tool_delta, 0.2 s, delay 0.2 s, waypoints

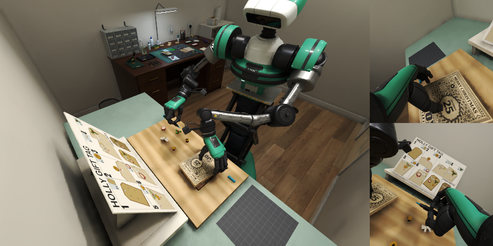R -55 536 588, -13 90 -41, -66 -38 -64, 1, tips 18 35 107, 19 56 109, 7 46 62, -10 44 55, -22 42 50. L 102 603 403, -14 99 -9, -62 -2 78, 68, tips 15 0 125, 21 -88 125, 4 -77 125, -12 -95 122, -28 -103 103. Base. Camera 1543, 0 67 74, 100 0 0

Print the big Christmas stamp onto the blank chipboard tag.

R501500500500501500499t501515492i503485489m500500500r500500500l501500500 L500500500500500500485t500492500i500508500m500508500r500508500l500505503 B500500500
